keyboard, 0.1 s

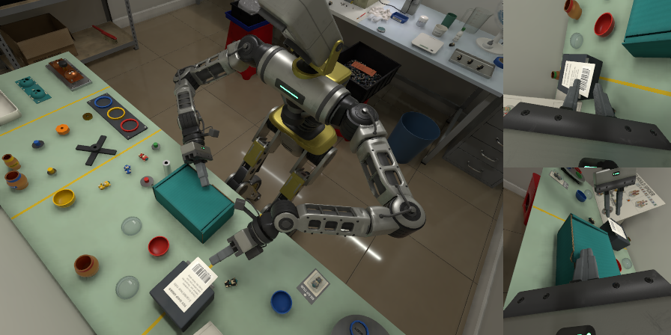R -51 741 474, 33 37 -87, -42 -77 -48, 0. L 6 722 236, -72 63 -30, 44 75 50, 26. Base. Camera 833, 10 80 59, 99 -13 0

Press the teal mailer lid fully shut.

R> a2 r12 w1 i1 L> a6 f7 s3
